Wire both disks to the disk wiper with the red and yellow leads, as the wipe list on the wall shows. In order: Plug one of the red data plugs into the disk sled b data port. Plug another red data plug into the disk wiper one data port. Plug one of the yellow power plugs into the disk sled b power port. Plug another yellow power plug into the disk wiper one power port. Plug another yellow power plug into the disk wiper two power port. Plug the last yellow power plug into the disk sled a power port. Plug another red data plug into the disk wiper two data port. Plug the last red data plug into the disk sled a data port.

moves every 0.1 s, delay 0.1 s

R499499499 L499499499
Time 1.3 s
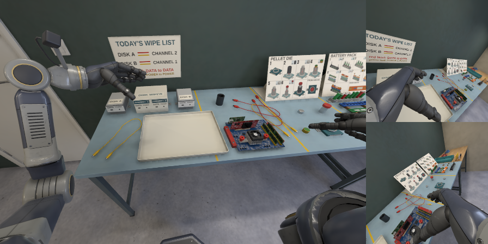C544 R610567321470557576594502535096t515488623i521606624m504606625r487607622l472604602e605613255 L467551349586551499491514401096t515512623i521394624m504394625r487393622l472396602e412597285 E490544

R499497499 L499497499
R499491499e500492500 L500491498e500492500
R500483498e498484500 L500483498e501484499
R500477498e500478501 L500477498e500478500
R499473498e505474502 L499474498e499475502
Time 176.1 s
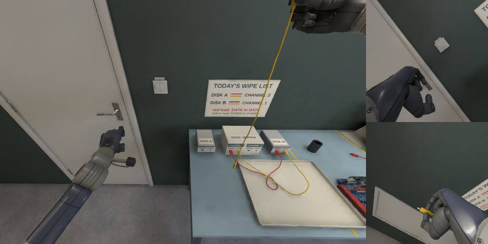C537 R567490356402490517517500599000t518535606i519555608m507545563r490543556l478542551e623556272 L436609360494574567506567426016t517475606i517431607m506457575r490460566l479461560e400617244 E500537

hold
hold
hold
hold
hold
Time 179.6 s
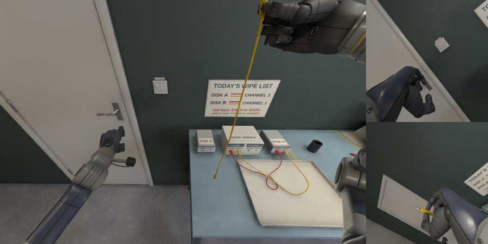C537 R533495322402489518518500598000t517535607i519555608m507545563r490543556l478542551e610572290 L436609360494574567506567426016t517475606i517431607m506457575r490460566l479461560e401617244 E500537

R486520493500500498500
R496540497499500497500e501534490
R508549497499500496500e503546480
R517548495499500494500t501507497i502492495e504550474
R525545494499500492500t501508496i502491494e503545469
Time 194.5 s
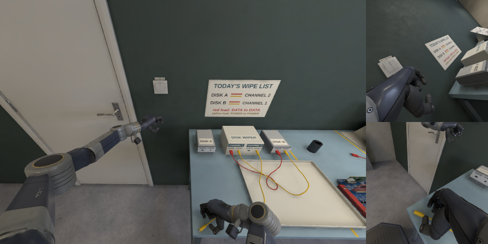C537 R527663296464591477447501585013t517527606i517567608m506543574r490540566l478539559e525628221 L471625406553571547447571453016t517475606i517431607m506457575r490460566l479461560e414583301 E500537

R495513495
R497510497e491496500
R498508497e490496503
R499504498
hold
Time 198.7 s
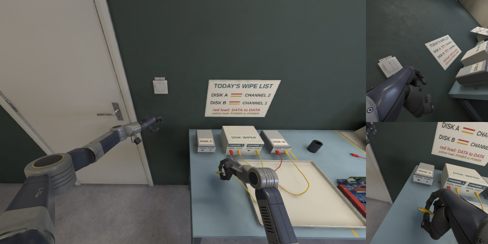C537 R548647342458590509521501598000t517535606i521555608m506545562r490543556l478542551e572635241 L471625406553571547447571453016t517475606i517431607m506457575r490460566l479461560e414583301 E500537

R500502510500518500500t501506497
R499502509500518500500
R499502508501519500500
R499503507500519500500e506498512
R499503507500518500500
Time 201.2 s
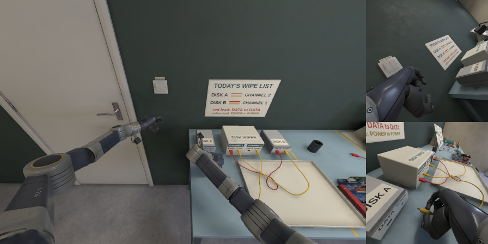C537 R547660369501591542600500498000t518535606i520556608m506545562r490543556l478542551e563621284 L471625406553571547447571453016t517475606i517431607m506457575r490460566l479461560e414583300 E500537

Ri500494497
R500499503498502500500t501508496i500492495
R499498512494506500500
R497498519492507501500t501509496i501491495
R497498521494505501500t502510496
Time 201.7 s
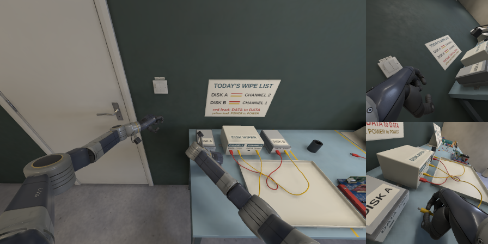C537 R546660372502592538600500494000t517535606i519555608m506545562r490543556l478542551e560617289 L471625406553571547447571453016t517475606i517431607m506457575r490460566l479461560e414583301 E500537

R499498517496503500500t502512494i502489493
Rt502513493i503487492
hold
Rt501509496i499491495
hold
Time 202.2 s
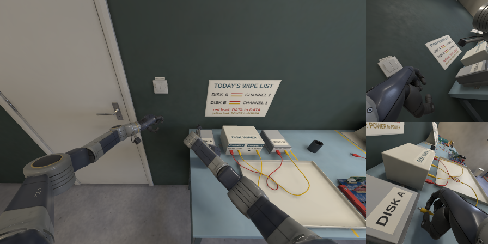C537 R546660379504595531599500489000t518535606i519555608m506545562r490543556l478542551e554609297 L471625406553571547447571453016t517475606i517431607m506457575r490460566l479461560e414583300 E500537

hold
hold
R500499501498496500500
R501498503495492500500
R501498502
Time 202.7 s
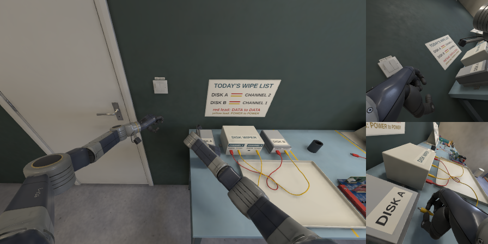C537 R546660379503595530600499491000t518535606i519555608m506545562r490543556l478542551e554609297 L471625406553571547447571453016t517475606i517431607m506457575r490460566l479461560e414583300 E500537

R501499501
R500499501
R500499501
R500499501
Rt502510495i502489494
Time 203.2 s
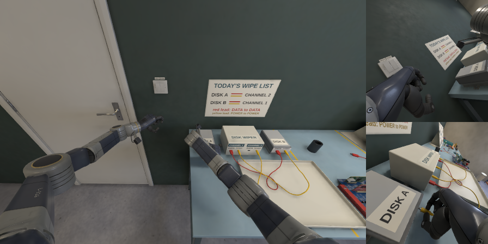C537 R546660380502596527600499496000t517536606i519556608m506545562r490543556l478542551e554607298 L471625406553571547447571453016t517475606i517431607m506457575r490460566l479461560e414583300 E500537

R501499500t502512493i502488492
Rt502514492i501486490
R499499500500499500500t502515491i500484488
Rt503516490
R501499499t504518489i504482487
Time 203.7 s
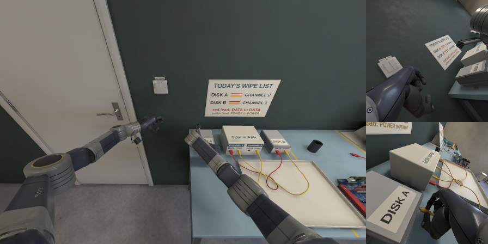C537 R546660381502596527600499496000t517536606i519556608m506545562r490543556l478542551e554607298 L471625406553571547447571453016t517475606i517431607m506457575r490460566l479461560e414583300 E500537

hold
Rt504519488i504481486
R501499501499502500500t504523484i505478482
R500498503497504500500t504524484
R500497504496504500500i505477481
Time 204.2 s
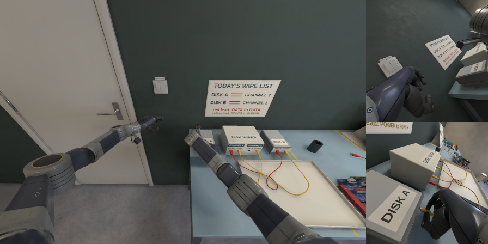C537 R545660381502597525600499495000t517536606i519555608m506545562r490543556l478542551e551605300 L471625406553571547447571453016t517475606i517431607m506457575r490460566l479461560e414583301 E500537

R500497505496504501500
hold
R501497503500501500500
hold
R501498502500500500500
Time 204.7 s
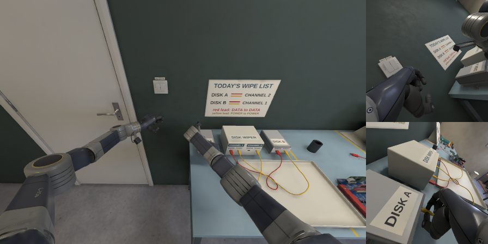C537 R545660382503598521599499490000t517536606i519555608m506545562r490543556l478542551e547600303 L471625406553571547447571453016t517475606i517431607m506457575r490460566l479461560e414583301 E500537

hold
hold
R502498504502497500500
R502499505503495500500
R502498505502496500500
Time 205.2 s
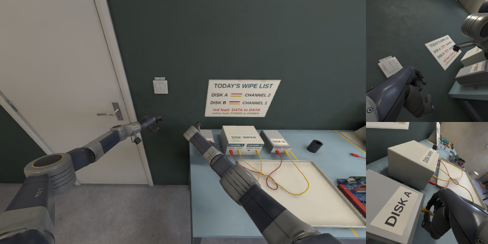C537 R545660382503598521600499491000t516536606i519555608m506545562r490543556l478542551e548601303 L471625406553571547447571453016t517475606i517431607m506457575r490460566l479461560e414583301 E500537

hold
hold
R501498504
hold
hold
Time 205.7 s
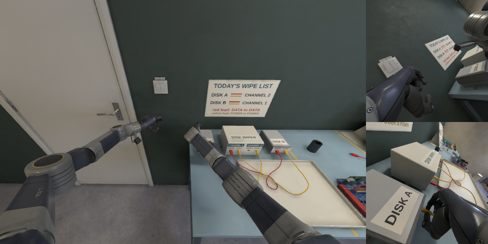C537 R546660383502597522600499494000t516536606i519556608m506545562r490543556l478542551e549602302 L471625406553571547447571453016t517475606i517431607m506457575r490460566l479461560e414583301 E500537

hold
R501498505501499500500
R501498507501498500500
hold
hold
hold
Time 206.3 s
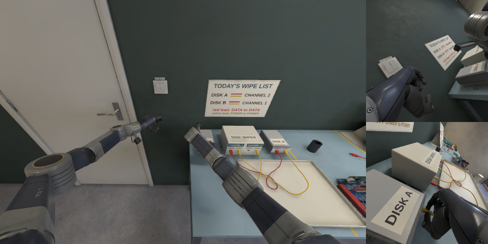C537 R546660383502597522600499496000t515537606i519556608m506545562r490543556l478542551e549602302 L471625406553571547447571454016t517475606i517431607m506457575r490460566l479461560e414583302 E500537

R501497507
R500497508500500501500
R500497507
hold
hold
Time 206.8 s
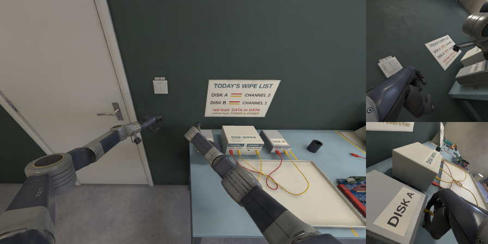C537 R546660384502598522600499495000t515537606i519556608m506545562r490543556l478542551e549601303 L471625406553571547447571453016t517475606i517431607m506457575r490460566l479461560e415583301 E500537

R500497503t503513493i503487492 L494494491500494501500
R500497502t499500500i500499500 L488488481500489501500
R500497501t500498500i500501500 L485484476500488500500
R500498499t501497500i500502500 L486484477499488500500
Rt501496501i500503499 L487485477499489501500
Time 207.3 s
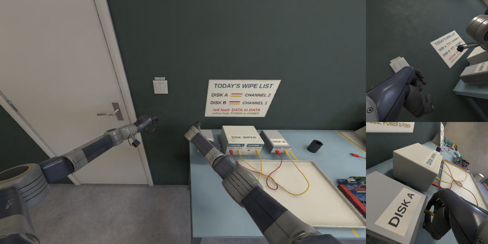C537 R546659384502597523600499495001t514535606i518558609m506545562r490543556l478542551e549601302 L465620399545571554455570445016t517475606i517431607m506457575r490460566l479461560e401583291 E500537

R501497496t501493501i500508499m500499503r500499502l500499501 L488485477500489501500
R501489493t501494500i499510498m500499507r501497503l501498505 L488485476500488500500
R502480491t502496500i499507499m500498507r500498506l500499503 L487486476500488500500
R502466487500499499500i499502500m500499507r500499504l501499505 L487489477499488500500
R503457482500497498500t501499500m500500505l500499504e519504497 L488491478499488500500
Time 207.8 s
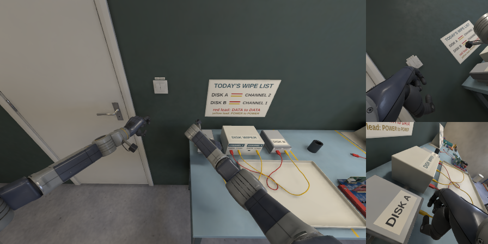C537 R546653381502597522600499496012t516528606i517568607m506543569r490540560l478540555e552603301 L457613386531572562468569436016t517475606i517431607m506457575r490460566l479461560e390585275 E500537

R506460483500492495500m500501504r500500502 L488492478499488501500
R509470485500486493500r500500502l501499502 L487493479499488501500
R511478487501484491500r500500502 L487495479500488500500
R511482489501484491500r500500502l501500501 L487496478500489500500
R511485491501484491500r500500502l500500501 L487497478499489501500e501514482
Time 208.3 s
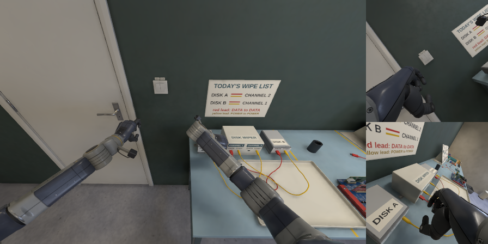C537 R549636374508597525598487517013t517527606i517567608m506544574r490540564l479539559e564609297 L448610375516573567484569429016t517475606i517431607m506457575r490460566l479461560e387594261 E500537

R511486492501484491500r500500502 L487498478499488501500e503513484
R510487492501484491500 L487499478499488500500e505515484
R510487492502483491500 L487499479499488500500e506515484
R511488491502483491500 L487499479499488500500e507515486
R511488491502484492500 L488498480500489500500e507512487
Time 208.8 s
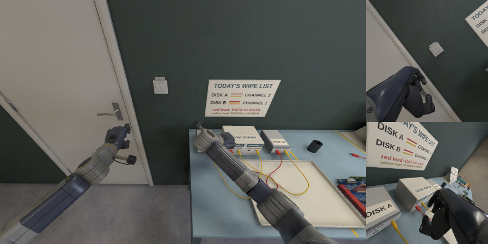C537 R555628370516594531584470546013t517527606i517567608m506544574r490540566l479539560e576613290 L440609364500574567500567426016t517475606i517431607m506457575r490460566l479461560e389603251 E500537

R511488492502484492500 L493499487500493501500e505507494
R511487492503484492500
R511488492504484492500e524503478
R511488492504483492500e525502476
R511488491504483493500 L501499499500500500500
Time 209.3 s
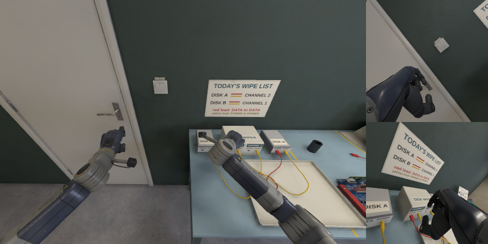C537 R561621366520589542560455567013t517527606i517567608m506544574r490540566l479539560e589616279 L437609360494574567506567426016t517475606i517431607m506457575r490460566l479461560e391607247 E500537

R512487490505484493500
R512487491506484494500
R511488491507483495500e522500465
R511488491507483495500e523496464
R512488491507484495500e522492464
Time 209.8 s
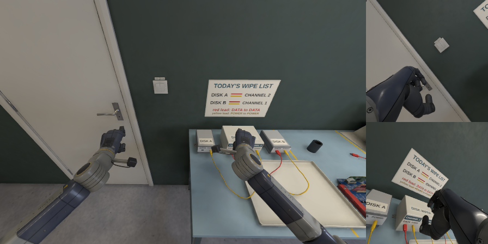C537 R567614362514581557530442576013t517527606i517567608m506544574r490540566l479539560e601618261 L437608360494574567506567426016t517475606i517431607m506457575r490460566l479461560e391606247 E500537

R512488492507484495500
R511489492507485495500
R507493494504490497500
hold
hold
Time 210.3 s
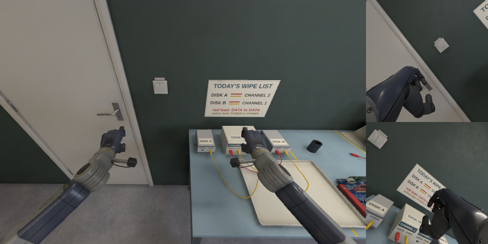C537 R571609359506574567507433574013t517527606i517567608m506544574r490540566l479539560e611612245 L437609360494574567506567426016t517475606i517431607m506457575r490460566l479461560e391607247 E500537

R500499500
hold
hold
R500499498
hold
hold
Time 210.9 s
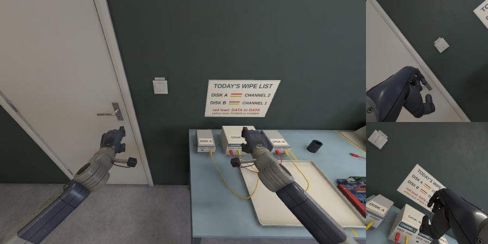C537 R571609359506574567507433574013t517527606i517567608m506544574r490540566l479539560e612612244 L437609360494574567506567426016t517475606i517431607m506457575r490460566l479461560e391606247 E500537

hold
B500499500
B500496500
B500491500
B500486500
B500482500
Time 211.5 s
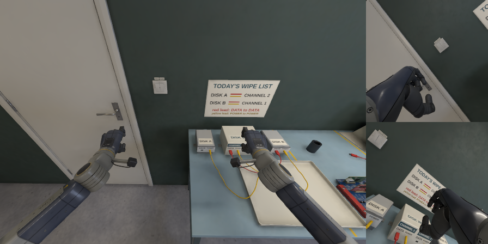C537 R572609359506574567507433574013t517527606i517567608m506544574r490540566l479539560e614612244 L437609360494574567506567426016t517475606i517431607m506457575r490460566l479461560e393606247 E500537

B500477500
B500473500
B500469500
B500465500
B501461500
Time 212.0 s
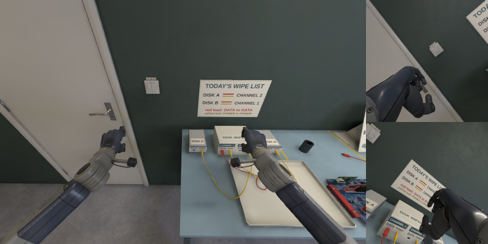C537 R572609359506574567507433574013t517527606i517567608m506544574r490540566l479539560e612612244 L437609360494574567506567426016t517475606i517431607m506457575r490460566l479461560e391606247 E500537

B501457499
B500453499
B500450500
B500447500
R501499498 B500444500
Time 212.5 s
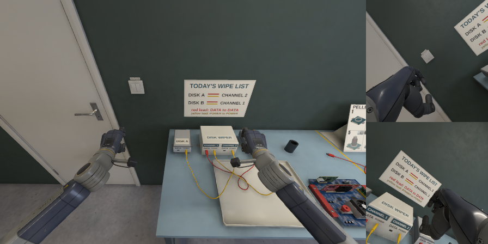C537 R571609359506574567507433574013t517527606i517567608m506544574r490540566l479539560e612612244 L437609360494574567506567426016t517475606i517431607m506457575r490460566l479461560e391606247 E500537

B500441500
B501439500
B501437499
B500435499
B500433500
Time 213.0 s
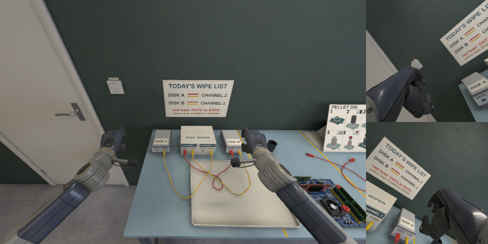C537 R571609359506574567507433574013t517527606i517567608m506544574r490540566l479539560e612612244 L437609360494574567506567426016t517475606i517431607m506457575r490460566l479461560e391606247 E500537

B501432500
B501431500
B500430500
B500429500
B500429499
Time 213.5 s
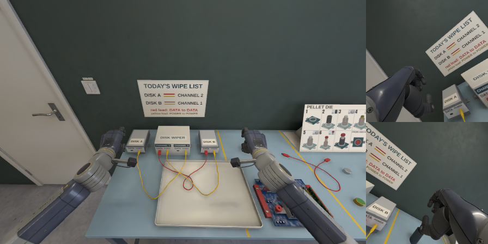C537 R571609359506574567507433574013t517527606i517567608m506544574r490540566l479539560e612612244 L437609360494574567506567426016t517475606i517431607m506457575r490460566l479461560e391606247 E500537

B501429499
B501430500
B500430500
B500431500
B500433500
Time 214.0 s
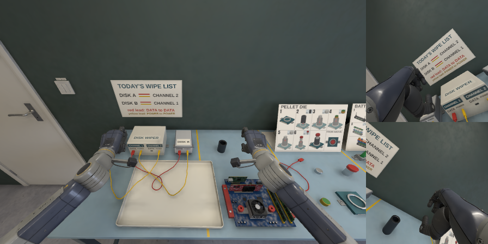C537 R571609359506574567507433574013t517527606i517567608m506544574r490540566l479539560e612612244 L437609360494574567506567426016t517475606i517431607m506457575r490460566l479461560e391606247 E500537

B500435500
B500436499
B501438499
B501441500
B501444500
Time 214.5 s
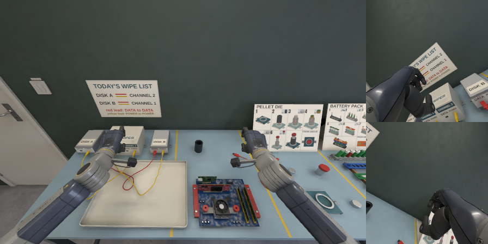C537 R571609359506574567507433574013t517527606i517567608m506544574r490540566l479539560e611612244 L436609360494574567506567426016t517475606i517431607m506457575r490460566l479461560e391607247 E500537

B500447500
B500450500
B500453500
B500457499
B500460499
